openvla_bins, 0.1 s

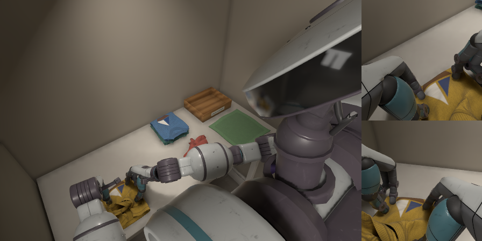R -215 307 986, -40 83 39, -57 -56 60, 50, tips 21 10 153, 21 106 155, 9 55 93. L -314 333 958, 19 73 66, 58 46 -68, 2, tips 22 -42 152, 24 -74 154, 9 -54 93. Base. Camera 1701, -2 -73 -68

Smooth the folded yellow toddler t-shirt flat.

128 128 128 128 128 128 107 128 128 128 128 128 128 128 128 128 128 128 128 124 130 126 1 128 126 128 129 131 128 128 128 128 128 128 128
